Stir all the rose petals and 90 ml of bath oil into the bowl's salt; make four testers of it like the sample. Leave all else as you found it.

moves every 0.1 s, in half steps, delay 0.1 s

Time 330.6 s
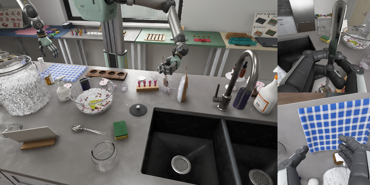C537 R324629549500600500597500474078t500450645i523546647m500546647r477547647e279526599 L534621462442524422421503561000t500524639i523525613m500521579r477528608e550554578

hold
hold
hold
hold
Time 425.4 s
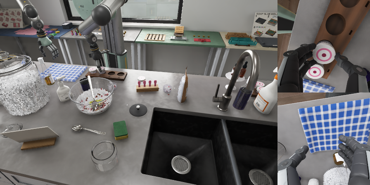C537 R323629550500600500597500474078t500450645i523546647m500546647r477547647e278526599 L421652534507600501516500401054t500536644i523473646m500465646r477476646e453545481

L508512502499500509500
L505508503499500506500
hold
hold
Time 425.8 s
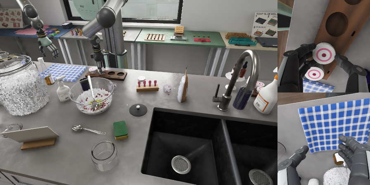C537 R323629550500600500597500474078t500450645i523546647m500546647r477547647e278526599 L422653534502600500516500401054t500536644i523473646m500465646r477476646e457547481

hold
hold
hold
Lt500475494i500514497m500514498r500513496
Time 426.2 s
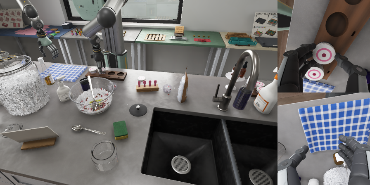C537 R323629550500600500597500474078t500450645i523546647m500546647r477547647e278526599 L422654534502600500516500401054t500536644i523473646m500465646r477476646e457547481

L502498504t500491499i500505499m500505500r500504499
Lt500501500i500499500m500499500r500499500
L502500501
Li500499500m500499500r500499500
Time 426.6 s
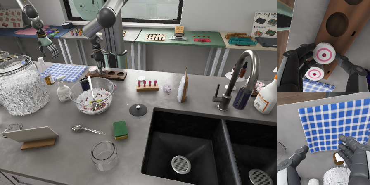C537 R323629550500600500597500474078t500450645i523546647m500546647r477547647e278526599 L422653534502600500516500401058t500539645i523471647m500464646r477475647e457547481

L502496501t500500499i500499500m500499500r500499500
L502484501t500502500i500497500m500497500r500497500
L502466501t500506500i500491500m500493500r500491500
L502440501t500510500i500483499m500491500r500482499e493450496
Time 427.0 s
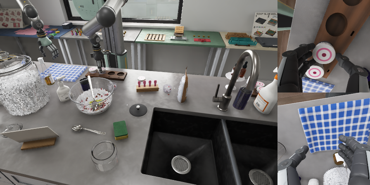C537 R323629550500600500597500474078t500450645i523546647m500546647r477547647e278526599 L422650534502600500516500401062t500541644i523468647m500461646r477471647e457545481

L499420497t500512501i500484500m500489501r500481500e496430495
L483422478498496499500m500492500r500485500
L464430458497494498500t500504500m500496500r500492500
L456432449496492500500r500497500
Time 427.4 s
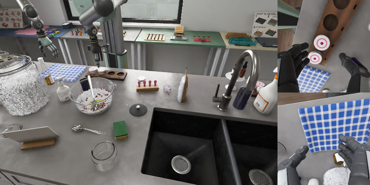C537 R323629550500600500597500474078t500450645i523546647m500546647r477547647e278526599 L417633529503600499518499402083t500551645i523453647m500450647r477453647e456530480

L451430446497492501500t500499500m500501500
L451426448497492501500m500502500e508430507
L454422457499492502500t500499500e501412514
L454416464498494503500m500501500e503414518
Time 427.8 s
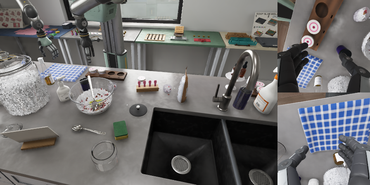C537 R323629549500600500597500474078t500450645i523546647m500546647r477547647e278525599 L406617518501600498524498403081t500550645i523452647m500452647r477452647e458513482

L457414470498496503500e509434517
L460412477500496504500e510442518
L464412479501494505500e510428527
L471426486e505436526
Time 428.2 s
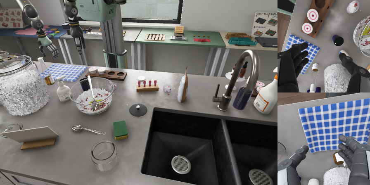C537 R323629550500600500597500474078t500450645i523546647m500546647r477547647e278525599 L397597512498600498528498404080t500550645i523452647m500452647r477452647e460497486

L481446493501498503500e503464518
L491472499
L498490499
hold
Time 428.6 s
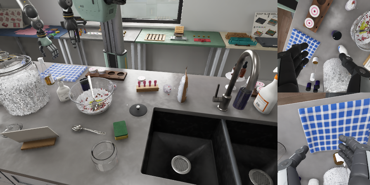C537 R323629550500600500597500474078t500450645i523546647m500546647r477547647e278526599 L394590511497600498528499404080t500550645i523452647m500452647r477452647e461492489

hold
hold
hold
L505500503
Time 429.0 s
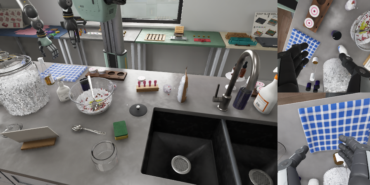C537 R323629550500600500597500474078t500450645i523546647m500546647r477547647e278526599 L394590511497600498528499404080t500550645i523452647m500452647r477452647e460492489

hold
hold
hold
B498502502
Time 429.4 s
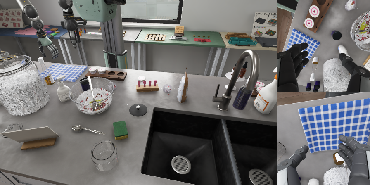C537 R323629550500600500597500474078t500450645i523546647m500546647r477547647e278526599 L394590511497600498528499404080t500550645i523452647m500452647r477452647e461492489

B492510509
B483521519
B474531528
B467537535
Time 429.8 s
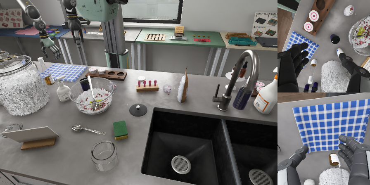C537 R335630547501600500598499479078t500450645i523546647m500546647r477547647e289526593 L407590512498600498533499406080t500550645i523452647m500452647r477452647e478492493

B462543541
B460546543
B461545543
B463542540
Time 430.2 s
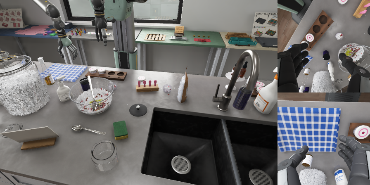C537 R371629543500600500600500492078t500450645i523546647m500546647r477547647e317526583 L448590518497600498545499411080t500550645i523452647m500452647r477452647e517492508

B468536535
L495500501 B475529528
B483520520
B492510510
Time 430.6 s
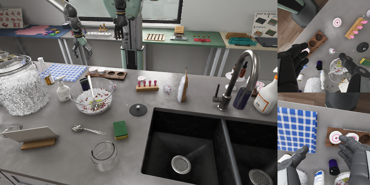C537 R395629543500600500600500501078t500450645i523546647m500546647r477547647e337526578 L473590524497600497553499415080t500550645i523452647m500452647r477452647e542492521

hold
hold
hold
hold
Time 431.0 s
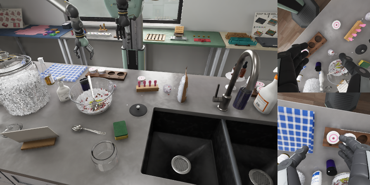C537 R393630542500600501600500501078t500450645i523546647m500546647r477547647e338526578 L472590524498600498553499415080t500550645i523452647m500452647r477452647e543492521

hold
hold
hold
hold
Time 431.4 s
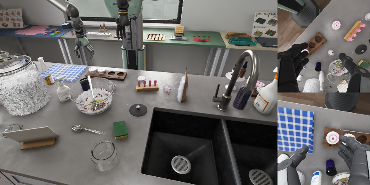C537 R395629543500600500600500501078t500450645i523546647m500546647r477547647e338526578 L474590525497600497553499415080t500550645i523452647m500452647r477452647e543492521

hold
L505510499500506500500t500501500i500499500m500499500r500499500
L515522497500512500500t500504500i500495500m500496500r500496500
L529542494501520498500t500507500i500493500m500493500r500493500
